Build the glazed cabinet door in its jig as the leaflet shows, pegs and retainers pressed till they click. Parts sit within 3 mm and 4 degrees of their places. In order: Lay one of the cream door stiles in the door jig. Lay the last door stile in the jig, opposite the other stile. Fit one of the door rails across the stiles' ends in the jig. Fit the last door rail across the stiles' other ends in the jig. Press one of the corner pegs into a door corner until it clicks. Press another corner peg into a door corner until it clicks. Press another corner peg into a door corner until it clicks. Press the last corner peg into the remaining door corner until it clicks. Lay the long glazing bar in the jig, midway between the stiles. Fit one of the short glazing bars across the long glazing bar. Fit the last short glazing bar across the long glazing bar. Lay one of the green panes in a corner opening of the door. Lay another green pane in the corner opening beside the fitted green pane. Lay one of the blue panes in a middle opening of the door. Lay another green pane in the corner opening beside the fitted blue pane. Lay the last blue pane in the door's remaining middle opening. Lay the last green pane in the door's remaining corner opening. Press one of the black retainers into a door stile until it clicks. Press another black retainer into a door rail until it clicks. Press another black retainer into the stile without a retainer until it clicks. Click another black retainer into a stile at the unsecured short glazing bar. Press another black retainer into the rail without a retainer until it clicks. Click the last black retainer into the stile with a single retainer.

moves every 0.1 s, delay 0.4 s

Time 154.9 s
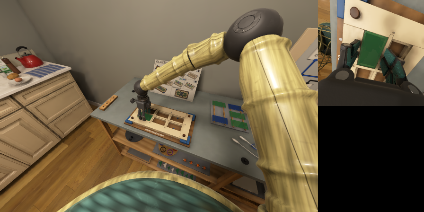C543 R469642381499600500538500592067e554515331

R531475507
R546480511e539490489
R555488513e544496490
R558494514500499500500e545500491
R559497514e543502491
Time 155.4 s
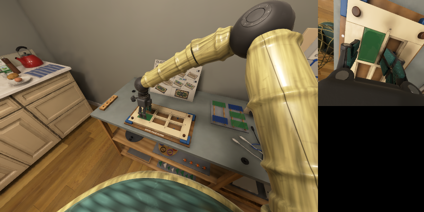C543 R474634382499600500538500593067e562509327

R560499514e542504490
R560500514500500499500e540505489
R560500514e538506489
R559499515e537506488
R559499514e535507488
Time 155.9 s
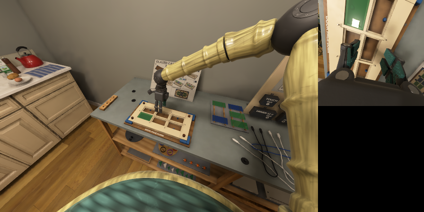C543 R501629388499600501537500593067e581508323

R559500514500499499500e534509487
R559500514
R560500515
R559499514500500500500e529511488
R558499514500499500500e529513488
